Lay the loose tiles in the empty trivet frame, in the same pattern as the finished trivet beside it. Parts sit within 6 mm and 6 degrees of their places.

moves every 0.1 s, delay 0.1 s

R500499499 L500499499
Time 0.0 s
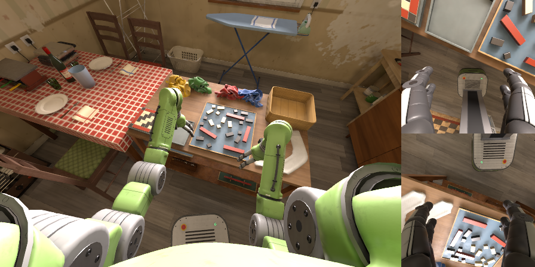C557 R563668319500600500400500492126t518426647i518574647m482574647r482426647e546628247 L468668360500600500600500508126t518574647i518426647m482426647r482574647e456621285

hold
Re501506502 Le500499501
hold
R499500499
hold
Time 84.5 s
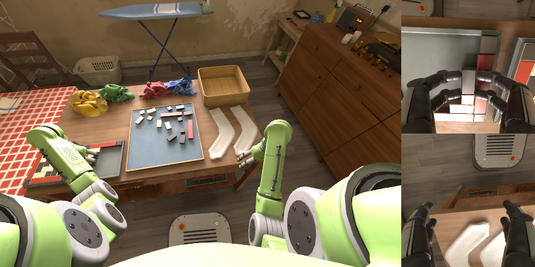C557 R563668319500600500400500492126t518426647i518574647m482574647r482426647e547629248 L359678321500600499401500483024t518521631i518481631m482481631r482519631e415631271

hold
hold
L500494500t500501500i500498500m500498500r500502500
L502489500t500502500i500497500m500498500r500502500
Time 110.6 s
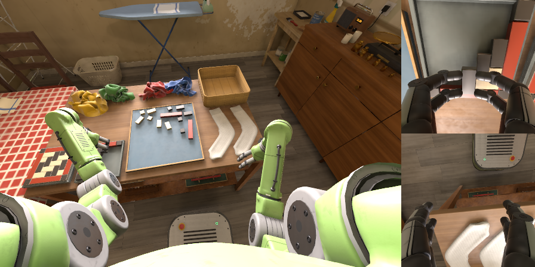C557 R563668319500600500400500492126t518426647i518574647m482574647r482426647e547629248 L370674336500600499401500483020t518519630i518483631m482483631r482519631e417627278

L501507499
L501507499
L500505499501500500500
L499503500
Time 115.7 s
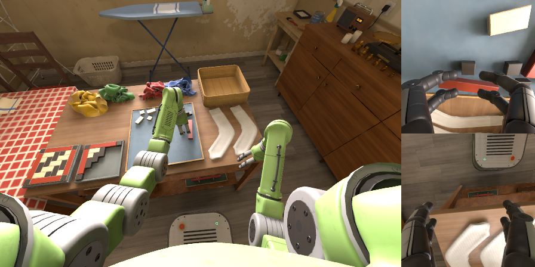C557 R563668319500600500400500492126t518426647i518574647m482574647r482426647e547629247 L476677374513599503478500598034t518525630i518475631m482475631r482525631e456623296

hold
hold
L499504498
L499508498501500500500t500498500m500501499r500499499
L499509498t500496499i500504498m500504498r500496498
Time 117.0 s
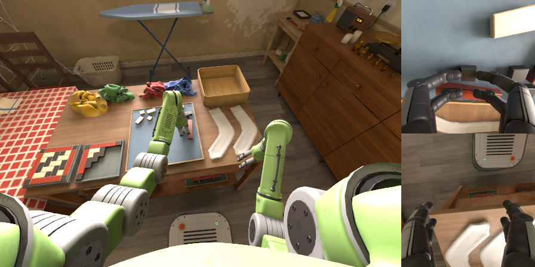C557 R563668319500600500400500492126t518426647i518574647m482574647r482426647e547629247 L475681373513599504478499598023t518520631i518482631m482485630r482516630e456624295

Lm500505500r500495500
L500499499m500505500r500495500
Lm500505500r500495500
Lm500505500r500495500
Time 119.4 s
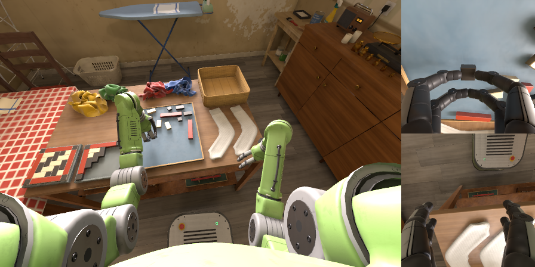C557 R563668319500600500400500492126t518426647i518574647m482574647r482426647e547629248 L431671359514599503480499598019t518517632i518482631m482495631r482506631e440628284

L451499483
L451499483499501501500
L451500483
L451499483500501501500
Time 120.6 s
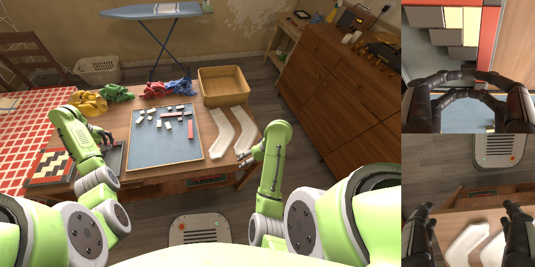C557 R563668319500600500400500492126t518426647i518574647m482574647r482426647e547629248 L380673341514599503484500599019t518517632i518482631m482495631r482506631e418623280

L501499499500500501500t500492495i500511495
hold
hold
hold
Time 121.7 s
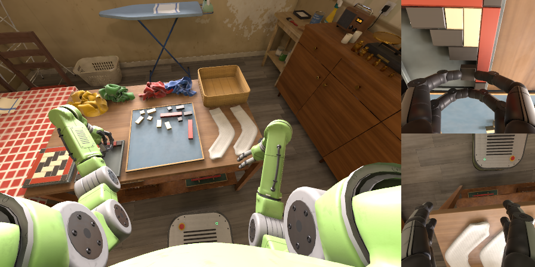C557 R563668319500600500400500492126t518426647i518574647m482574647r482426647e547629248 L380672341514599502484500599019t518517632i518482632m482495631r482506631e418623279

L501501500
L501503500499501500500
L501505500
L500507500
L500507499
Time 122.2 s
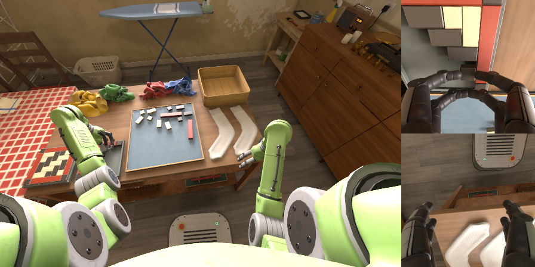C557 R563668319500600500400500492126t518426647i518574647m482574647r482426647e547629248 L380674342514599501485501599019t518517632i518482632m482495631r482506631e418623280

L500506499
L499504499
L497501499t500494496i500509496m500508495r500492495
Lt500498499i500503499m500503499r500497499
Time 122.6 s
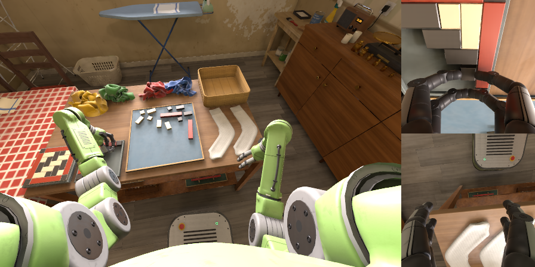C557 R563668319500600500400500492126t518426647i518574647m482574647r482426647e547629248 L380677342514599501485501599019t518517632i518482632m482495631r482506631e418624280

L500500500t500501500i500499500m500499500r500501500
Lt500502500
Lt500503500i500497500m500498500r500502500
Lt500505499i500494499m500491499r500509499
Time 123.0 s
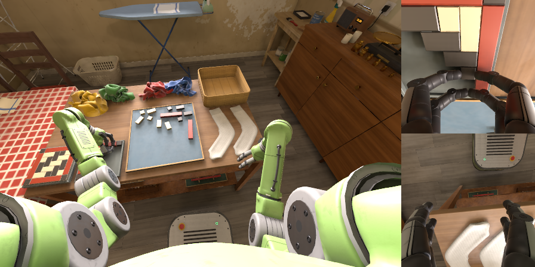C557 R563668319500600500400500492126t518426647i518574647m482574647r482426647e547629248 L379677342514599501485501599020t518518631i518481632m482493632r482507632e417623280

Lt500508499i500491499m500484499r500515499
Lt500504500i500494499
Lt500501500i500498500
Lt500498500i500502500
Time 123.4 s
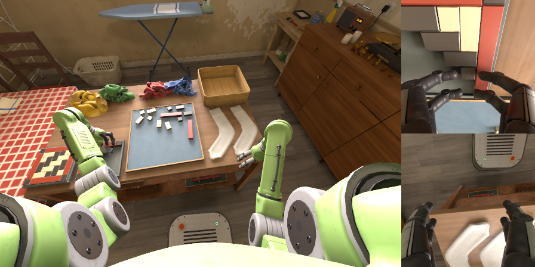C557 R563668319500600500400500492126t518426647i518574647m482574647r482426647e547629248 L379677342514599501485501599035t518525631i518474631m482481631r482519631e417623280

Li500504500
L500498499t500501500i500501500m500498500r500502500
L500493499m500498500r500503500
L502489499500499500500r500502500
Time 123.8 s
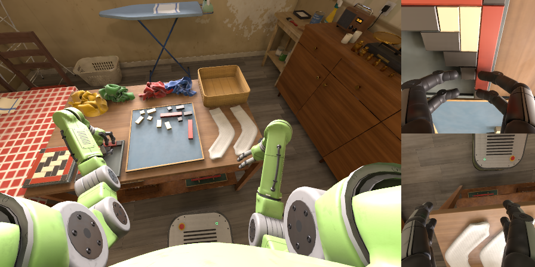C557 R563668319500600500400500492126t518426647i518574647m482574647r482426647e547629248 L379677342514599501485501599031t518523631i518476631m482477631r482523631e417623280

L508490501500495501500
L516494504500491501500
L527497507500487501500
L536498510500483501500
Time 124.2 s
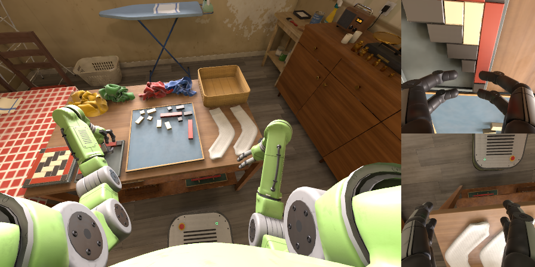C557 R563668319500600500400500492126t518426647i518574647m482574647r482426647e547629248 L382674343513599502478500598034t518525631i518475631m482475631r482525631e419624280

L543499513499482502500
L547499514499482502500
L549500514499482501500
L549500514499482501500
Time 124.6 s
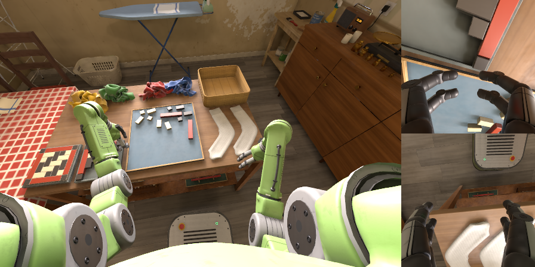C557 R563668319500600500400500492126t518426647i518574647m482574647r482426647e547629248 L399673348509600504454500589034t518525631i518475631m482475631r482525631e428628279

L548499515499482501500
L548499515500482500500
L549499515500482500500
L549500514499482501500
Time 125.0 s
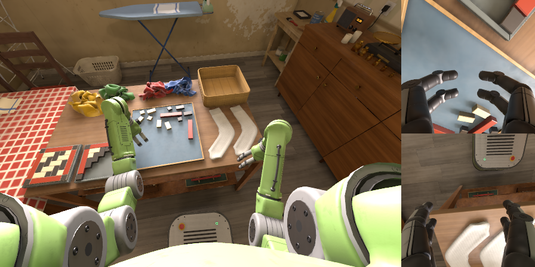C557 R563668319500600500400500492126t518426647i518574647m482574647r482426647e547629248 L420673355506600505432500573034t518525631i518475631m482475631r482525631e437630280

L548499515499482501500
L548499515499482500500
L548499515499482500500
L548499514499482500500
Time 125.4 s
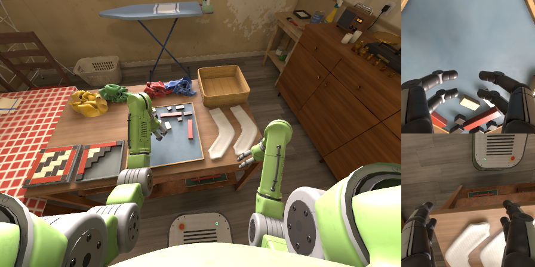C557 R563668319500600500400500492126t518426647i518574647m482574647r482426647e547629247 L440674362502600504415500552034t518525631i518475631m482475631r482525631e445630285

L548499514499482500500
L548498515499481500500
L548499515499481500500
L547501514499482500500
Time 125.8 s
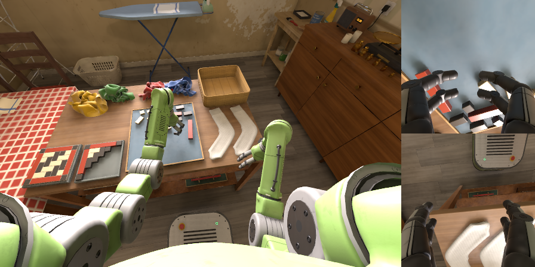C557 R563668319500600500400500492126t518426647i518574647m482574647r482426647e547629247 L461674369500600502404500527034t518525631i518475631m482475631r482525631e453626292

L541504512499483500500
L533506509499484500500
L522506506500487499500
L512505504500491499500
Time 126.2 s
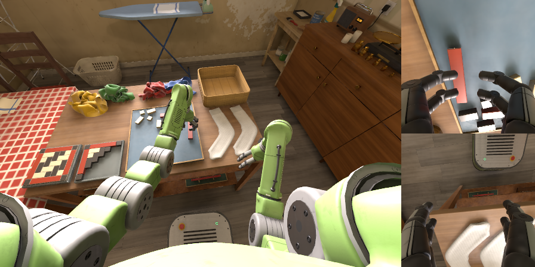C557 R563668319500600500400500492126t518426647i518574647m482574647r482426647e546629247 L479675374499600499400499502034t518525631i518475631m482475631r482525631e462619299

L504503501
hold
hold
hold
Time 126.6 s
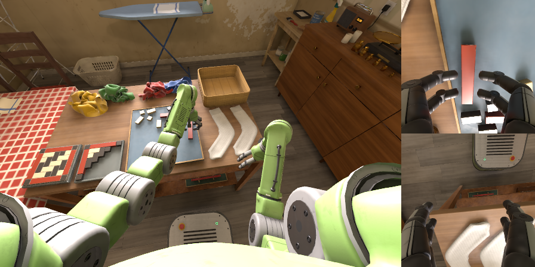C557 R563668319500600500400500492126t518426647i518574647m482574647r482426647e546629247 L483677375499600499400499494034t518525631i518475631m482475631r482525631e464618301

hold
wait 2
L498500499
hold
hold
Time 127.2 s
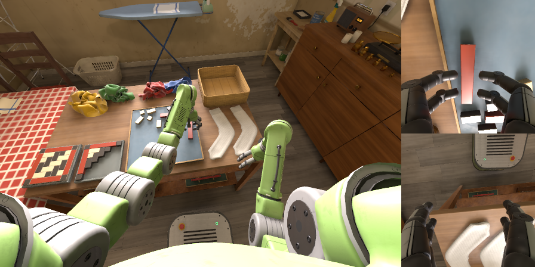C557 R563668319500600500400500492126t518426647i518574647m482574647r482426647e546629247 L482677375500600499400500494034t518525631i518475631m482475631r482525631e464618301

hold
L500504500501499500500
L500509500t500499500i500501500
L500509499t500497499i500504499m500504499r500496499
L500507499t500497500i500502500m500502500r500498500
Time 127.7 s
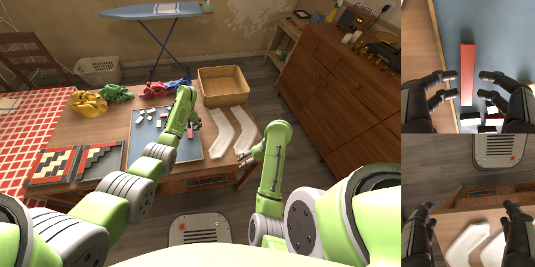C557 R563668319500600500400500492126t518426647i518574647m482574647r482426647e546629247 L482679376500600500400500493033t518525631i518475631m482475631r482525631e464618301

L500504499t500496500i500505500m500505500r500495500
L499502499t500497500i500505500m500505500r500495500
Lt500497500i500505500m500505500r500495500
Lt500497500i500501500m500500501r500495500
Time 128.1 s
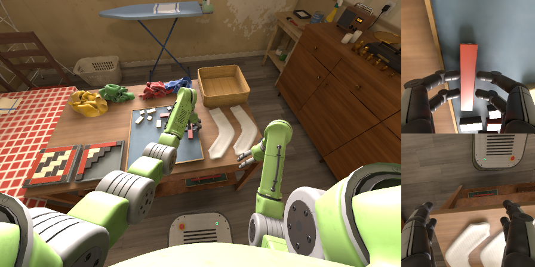C557 R563668319500600500400500492126t518426647i518574647m482574647r482426647e546629247 L482682376500600500400500493023t518520630i518480631m482480630r482519630e464619301

Lt500500501i500499500m500499500r500501500
L500500499500500499500t500500499i500504498m500504498r500497498
L500500499t500499498i500507497m500507497r500495497
hold
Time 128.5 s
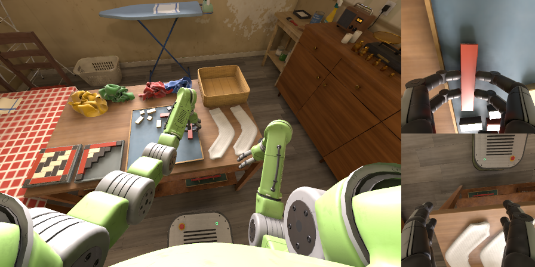C557 R563668319500600500400500492126t518426647i518574647m482574647r482426647e547629247 L482682376500600500400500493022t518519630i518481630m482481630r482519630e463619301

L499498499t500498499r500494498
L499493499
L498485498500501500500t500497499i500506498m500506498r500493497
L493479495500504500500m500507498r500492497
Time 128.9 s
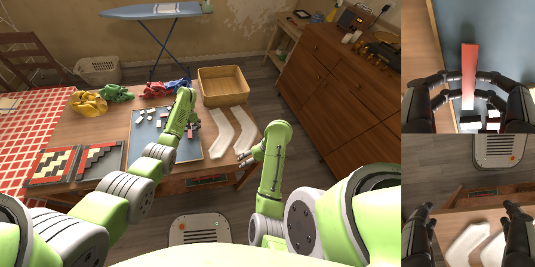C557 R563668319500600500400500492126t518426647i518574647m482574647r482426647e546629247 L482680376500600500400500493020t518519630i518483630m482482630r482519630e463619300

L485478490500508500500t500496498i500507497m500507497r500491496
L475484484500513500500t500495498i500508497m500508496r500490496
L466492478500516500500i500509496m500509496r500489495
L459498474499516500500
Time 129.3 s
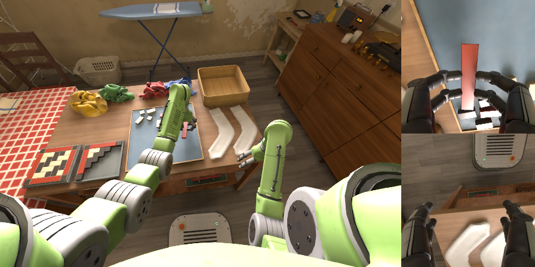C557 R563668319500600500400500492126t518426647i518574647m482574647r482426647e546629247 L475673371501600501400501507020t518519630i518483630m482482631r482518631e460622297

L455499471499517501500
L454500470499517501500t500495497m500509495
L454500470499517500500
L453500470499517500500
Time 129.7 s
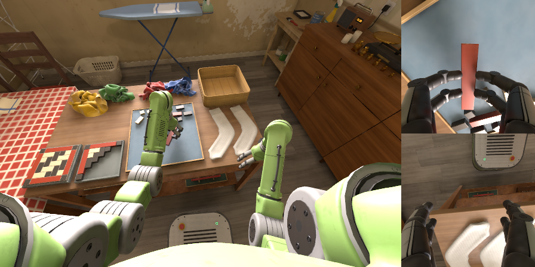C557 R563668319500600500400500492126t518426647i518574647m482574647r482426647e547629247 L456672359501600501405500531020t518519630i518483631m482482631r482518631e452629286

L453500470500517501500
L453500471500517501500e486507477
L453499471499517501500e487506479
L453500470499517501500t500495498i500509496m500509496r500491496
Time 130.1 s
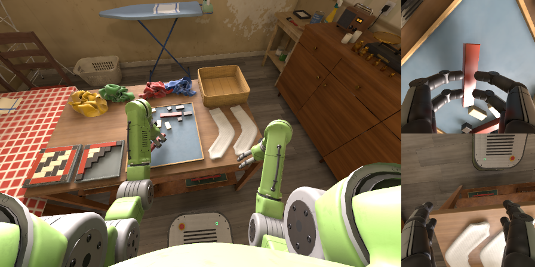C557 R563668319500600500400500492126t518426647i518574647m482574647r482426647e547629248 L436672347501600501416500554011t518515628i518488628m482488628r482512628e445633274

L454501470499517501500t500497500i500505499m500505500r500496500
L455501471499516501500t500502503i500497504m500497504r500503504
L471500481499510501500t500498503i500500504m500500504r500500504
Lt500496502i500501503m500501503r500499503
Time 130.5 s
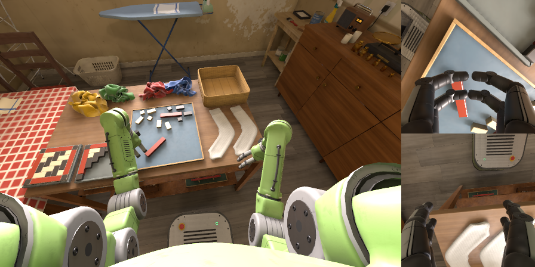C557 R563668319500600500400500492126t518426647i518574647m482574647r482426647e547629248 L418673335501600501430500572006t518514629i518492628m482491628r482509628e441634266

L499500499i500503501r500497501
Lt500495501i500504501m500504501r500496501
L501499499500500500500t500504500i500494500m500494500r500506500
Lt500510500i500487500m500488500r500512500
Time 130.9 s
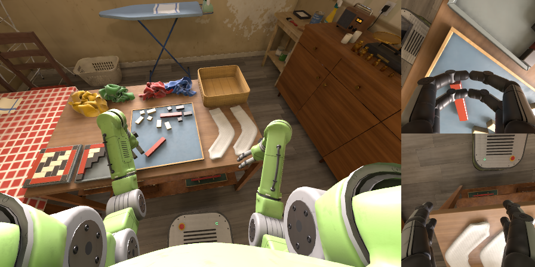C557 R563668319500600500400500492126t518426647i518574647m482574647r482426647e547629248 L417673334500600500431500573000t518508631i518494631m482493631r482507631e440634265

Lt500516501i500482500m500483500r500517500
Lt500513501m500487500
Lr500508500
hold
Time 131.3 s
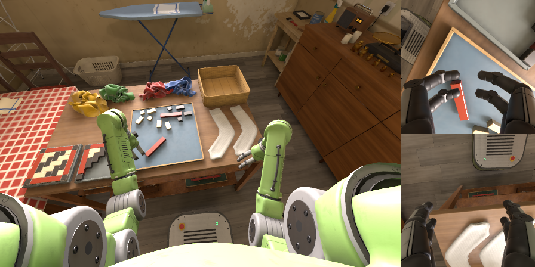C557 R563668319500600500400500492126t518426647i518574647m482574647r482426647e547629248 L417673334500600500431500573031t518524632i518477631m482477631r482523631e440634265

hold
Lt500499499
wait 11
L501500499
hold
hold
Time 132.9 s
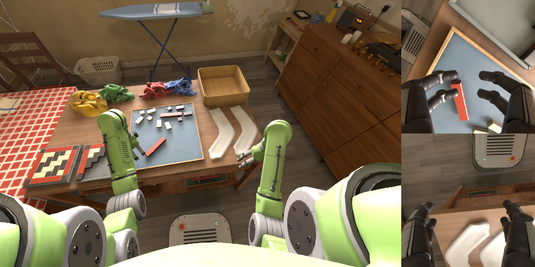C557 R563668319500600500400500492126t518426647i518574647m482574647r482426647e547629248 L417673334500600500431500573033t518525631i518475631m482475631r482525631e440634265

L507499503500498500500
L515499508500496500500
L525500515500494500500
L532502519501493500500
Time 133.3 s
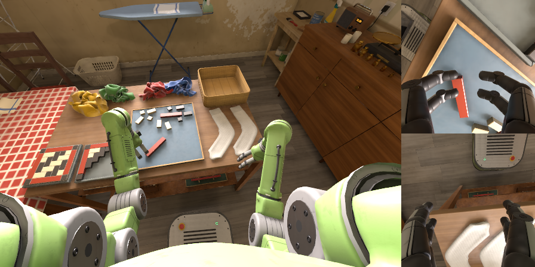C557 R563668319500600500400500492126t518426647i518574647m482574647r482426647e547629248 L421673337500600500428500570033t518525631i518475631m482475631r482525631e441634266

L534506519501493500500
L531508517500493500500
L522508512500494500500
L513507507501496499500
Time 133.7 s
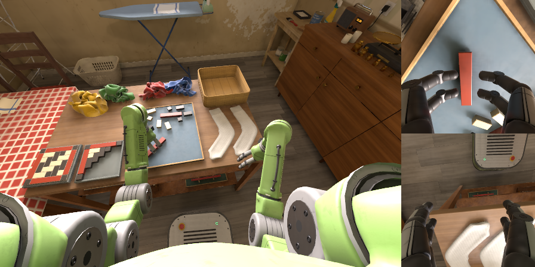C557 R563668319500600500400500492126t518426647i518574647m482574647r482426647e547629248 L435676345500600499421500562033t518525631i518475631m482475631r482525631e444635271

L506504503
hold
hold
hold
hold
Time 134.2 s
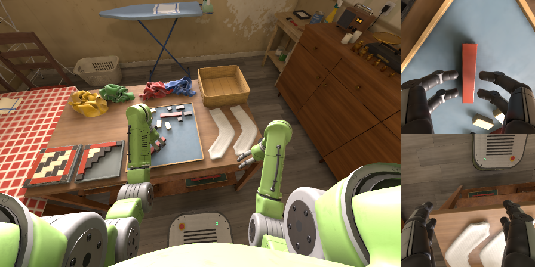C557 R563668319500600500400500492126t518426647i518574647m482574647r482426647e547629248 L437678347500600500420500560033t518525631i518475631m482475631r482525631e445635273

L499504499
L498508498i500501500r500499500
L499509498t500497499i500504498m500504499r500496498
L500507499t500498500i500503500m500502500r500497500
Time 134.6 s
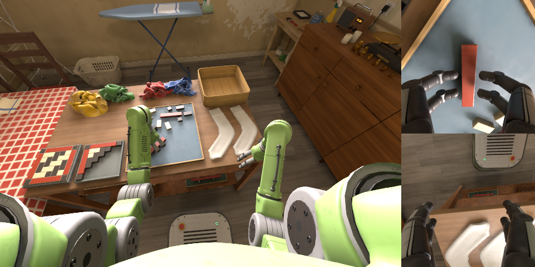C557 R563668319500600500400500492126t518426647i518574647m482574647r482426647e547629248 L437680346500600500420500560033t518525631i518476631m482475631r482525631e445636272

L500504500500500501500t500495500i500505500m500505500r500495500
Li500504501m500504501r500496501
L500500499t500497500i500505500m500505500r500495500
Lt500497500i500505500m500505500r500495500
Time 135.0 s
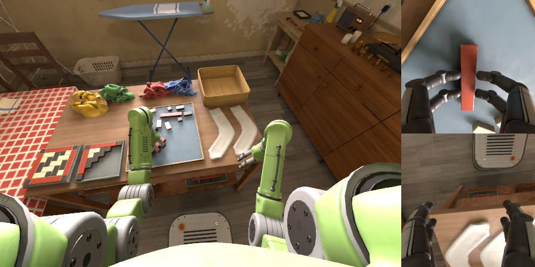C557 R563668319500600500400500492126t518426647i518574647m482574647r482426647e547629248 L437682346500600500420500560023t518520631i518481631m482480631r482519631e445637272

Lt500497500i500500499m500502500r500499500
Lt500501500i500501500m500501500
Lt500500499i500505498m500504498r500495498
Lt500498498i500506498m500506497r500493497
L500499499r500494497
L500493499
